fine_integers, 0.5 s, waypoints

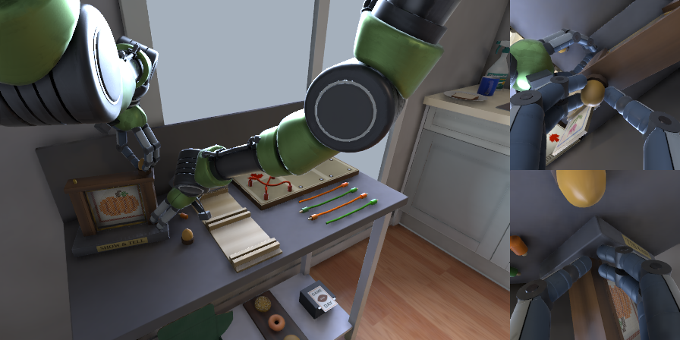R 586 13 46, 39 49 -78, -61 77 18, 6, tips 0 -12 145, 12 11 146, -12 11 146. L 629 28 195, -14 -10 -99, 80 57 -17, 18, tips 0 17 144, 12 -17 146, -12 -18 146. Base. Camera -40 125 518, 75 -46 -48, -52 -85 1
58600,1347,4639,-7567,24235,4941,595,0,-1228,14510,1152,1088,14617,-1151,1065,14621,62932,2770,19454,-14016,-27140,2288,1755,0,1723,14406,1151,-1697,14620,-1152,-1787,14626,0,0,0

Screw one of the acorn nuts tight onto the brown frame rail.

58376,1227,3780,-7574,24293,4841,1053,0,-1253,14519,1152,1891,15117,-1151,1098,14625,63322,2582,19465,-22545,-20110,1636,1771,0,1798,14403,1151,-1839,14627,-1152,-1933,14635,1,-6,0
